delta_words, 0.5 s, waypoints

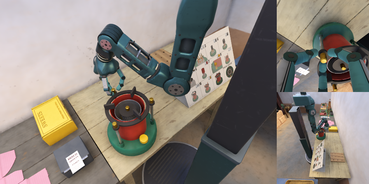R -149 476 483, 6 99 -13, 78 -13 -61, 27, tips 0 -21 152, 19 11 152, -20 12 152. Base. Camera 707, -6 72 69, 100 9 0

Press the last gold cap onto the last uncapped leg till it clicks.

R up 5 open 1t500499500i501501500m501500500 B500500500
